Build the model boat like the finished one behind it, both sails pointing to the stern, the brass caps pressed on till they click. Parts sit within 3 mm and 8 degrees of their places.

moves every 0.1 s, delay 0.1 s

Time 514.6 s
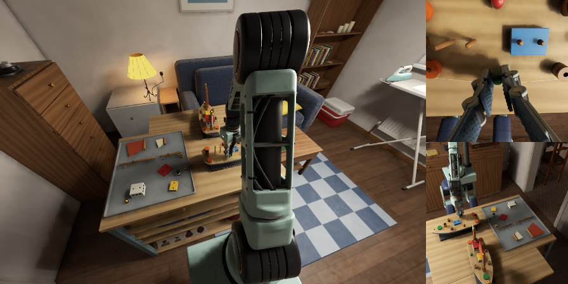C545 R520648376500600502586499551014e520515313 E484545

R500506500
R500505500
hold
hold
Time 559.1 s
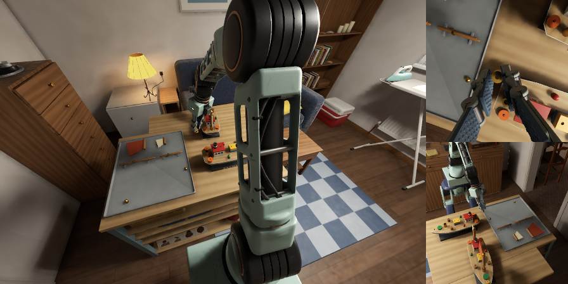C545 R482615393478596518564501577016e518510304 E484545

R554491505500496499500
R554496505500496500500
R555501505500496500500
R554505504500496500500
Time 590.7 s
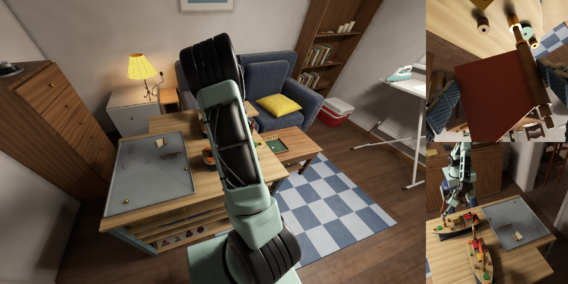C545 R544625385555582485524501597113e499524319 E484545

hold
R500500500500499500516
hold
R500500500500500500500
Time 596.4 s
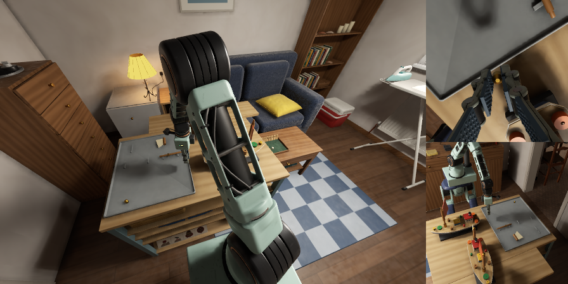C545 R467647371497600501504499600015e495519310 E484545

R534459510500507500500
R537461510500507500500
R539463511500508500500
R540466512500508500500
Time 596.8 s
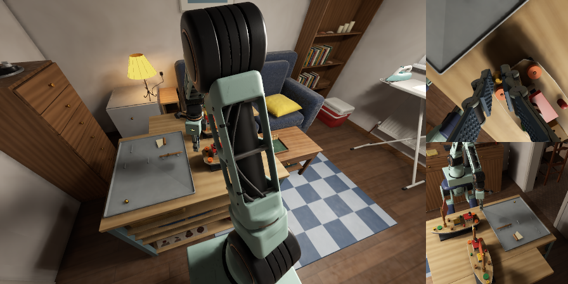C545 R480632375497600501514499599015e502513305 E484545

R542467513500508499500
R544469513500509499500
R544471513500509499500
R546472513500509499500
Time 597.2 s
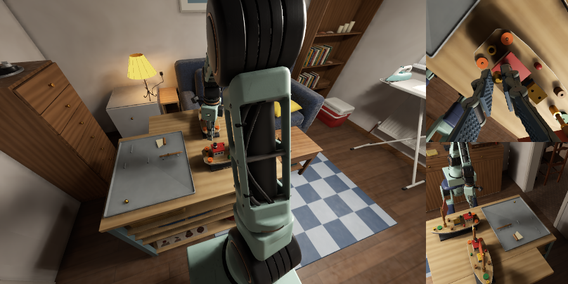C545 R499617380497600502527499596015e510509301 E484545

R545474513501508500500
R547475513501508500500e508500501
R547477513500507499500
R547478514500507499500
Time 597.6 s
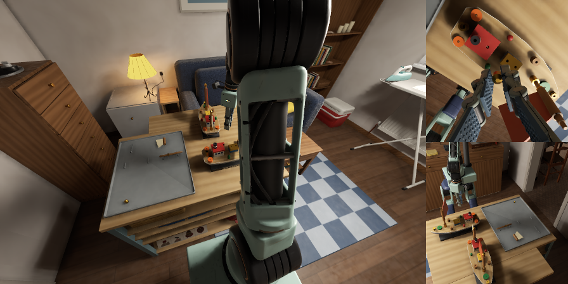C545 R521605387497600503539498592015e516509301 E484545

R550480515500507499500
R549483514501506500500
R546488513501505500500
R534497510
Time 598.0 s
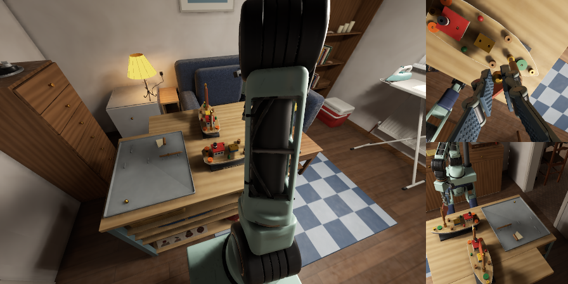C545 R542597393498600504548498588015e521511307 E484545

R522507507500502499500
R510507504
hold
hold
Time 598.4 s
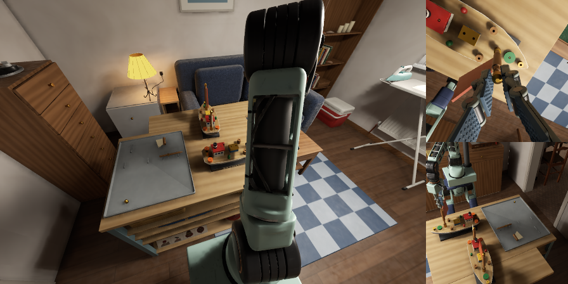C545 R548599395498600504549498587015e523513310 E484545

R499500499
hold
R500502500
R500504500501500501500
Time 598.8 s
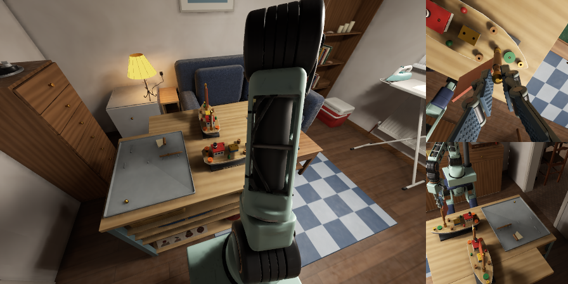C545 R548599395499600504549497587015e523513310 E484545

R500505500
R500505500
R500505500
R500505500
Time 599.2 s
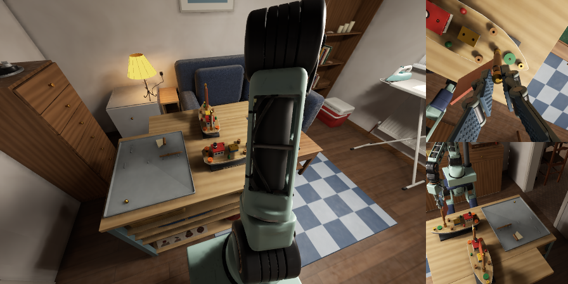C545 R548602395498600505549497587015e523513310 E484545

hold
R500501500
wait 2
R500502500
R500505500
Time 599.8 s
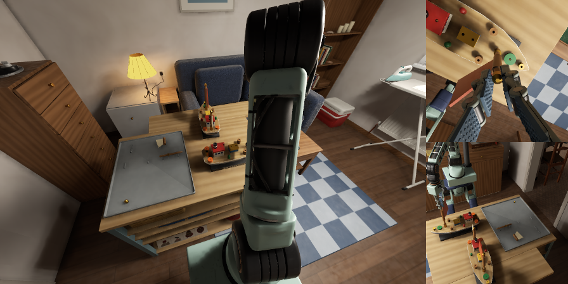C545 R548602395498600505549497587015e523513310 E484545

R500507500
R500507500
R500509500
R500511501
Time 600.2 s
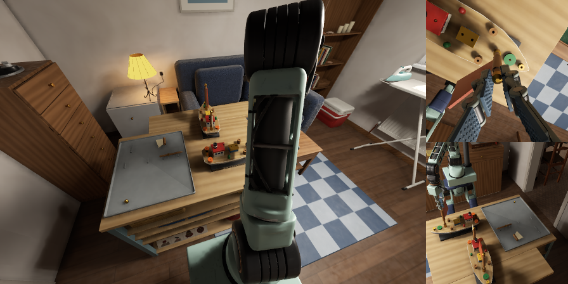C545 R548604395498600505549497587015e523513311 E484545

hold
hold
R500505500
R500500499
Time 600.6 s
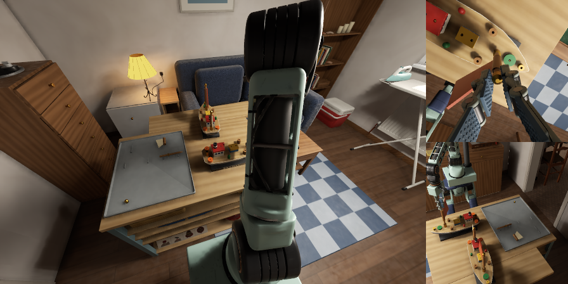C545 R548604396498600505549496587015e523513311 E484545

R500497500
R500495499
R500495500
hold
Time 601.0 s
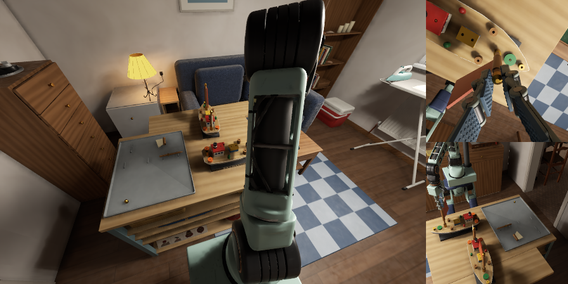C545 R548603395498600505549497587015e523513310 E484545

hold
R500500500
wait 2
R500502500
R500505500
